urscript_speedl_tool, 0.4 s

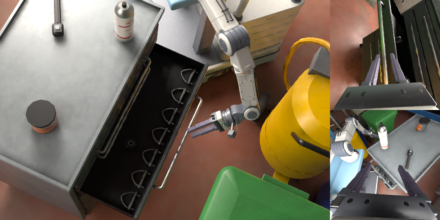R -194 1464 1191, 37 67 -64, -92 17 -35, 80. L 237 1947 600, -86 45 -25, -50 -83 24, 29. Camera 1999, 6 94 33, 100 -7 0

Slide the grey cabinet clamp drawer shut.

speedl(in_tool([0.000, 0.000, 0.000, 0.00, 0.00, 0.00]), a=5) # right
rq_move(0) # right
speedl(in_tool([-0.003, -0.002, 0.050, 0.00, 0.01, -0.01]), a=5) # left
rq_move(162) # left
